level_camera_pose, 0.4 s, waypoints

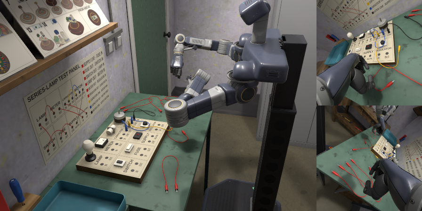R 101 715 1598, 0 100 -1, -22 0 -97, 9, tips 17 30 106, 18 65 108, 6 44 74, -10 40 66, -21 39 60. L 66 752 1186, 0 100 -1, 97 0 24, 9, tips 18 -30 107, 18 -65 108, 6 -44 74, -10 -40 66, -22 -39 60. Base. Camera 874, -2 50 87, 100 5 0
R525679649500600499478500403009t500500500i500500500m500500500r500500500l500500500 L516688547500600499597500524009t500500500i500500500m500500500r500500500l500500500 B500500500

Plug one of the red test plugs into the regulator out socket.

R525679650500600500478500402009m500501500r499500500l500500499 L528712550500600499592500539010m500500501l501499499
